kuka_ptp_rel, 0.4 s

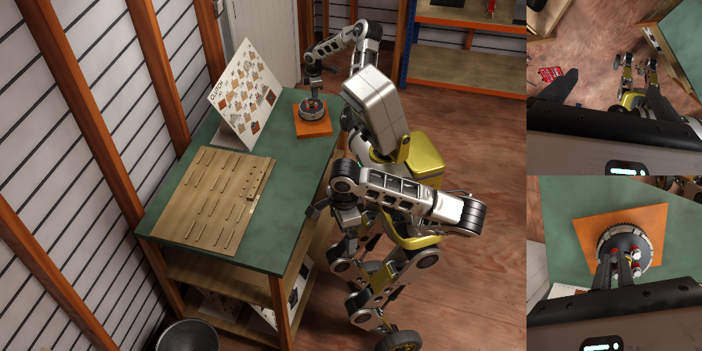R joints 31 140 -84 104 132 -51 137, 77 -612 128, -1 1 -100, 11 99 0, 11. L joints 7 142 28 95 -31 109 -153, 283 287 466, 0 0 -100, 0 -100 0, 110. Torso joints 372. Base. Camera 550 981 1527, -9 -66 -75, -97 24 -10

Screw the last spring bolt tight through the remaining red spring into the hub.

R: PTP_REL {A1 -0.40, A2 0.18, A3 -0.38, A4 -0.04, A5 0.94, A6 0.70, A7 3.29}
R: GRIP(6.9)
